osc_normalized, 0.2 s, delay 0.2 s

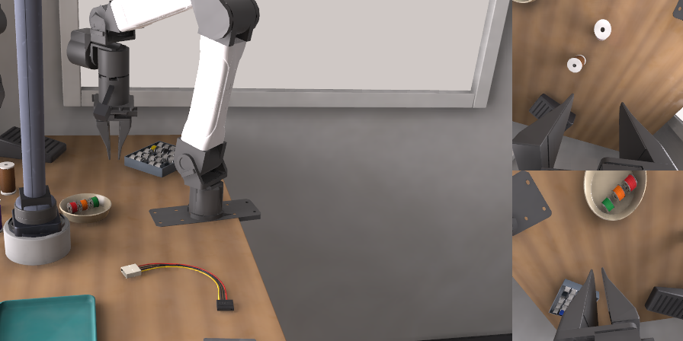R 200 -160 874, 3 0 -100, 20 98 0, 14. L 258 88 921, 2 -1 -100, -3 100 -1, 75. Camera -983 59 1367, 84 -37 -40, -37 -93 7

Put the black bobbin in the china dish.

[0.192, -0.213, -0.002, -0.004, 0.014, -0.298, 0.63, 0.000, 0.000, 0.000, 0.000, 0.000, 0.000, -1.00]
